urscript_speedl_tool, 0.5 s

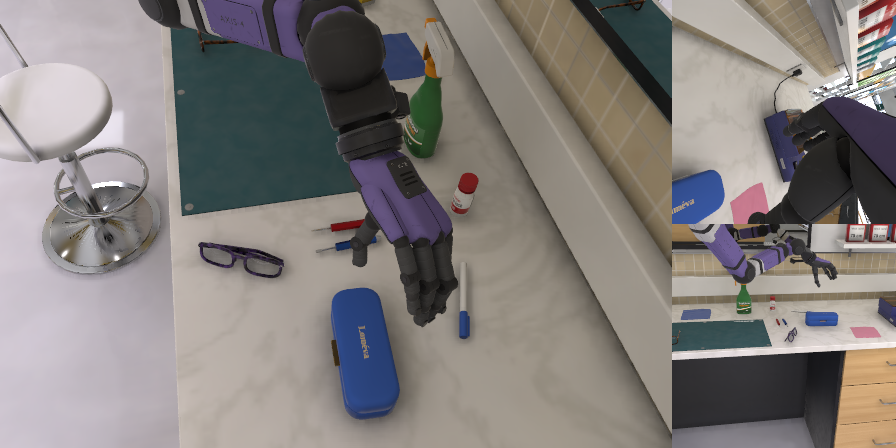R 84 498 294, -14 91 -38, 71 -18 -68, 86, tips 15 -3 122, 21 98 121, 4 98 123, -12 98 120, -28 96 101. Base. Camera 721, 3 81 59, 100 -4 0

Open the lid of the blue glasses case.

speedl(in_tool([0.083, -0.087, 0.119, -0.46, -0.36, -1.00]), a=5)
rq_move(25)
set_thumb([0.000, -0.003, 0.000])
set_index([0.000, -0.002, 0.001])
set_middle([0.000, 0.000, 0.000])
set_ring([0.000, 0.000, 0.000])
set_little([0.000, -0.002, 0.001])
set_base([0.000, 0.000, 0.000])
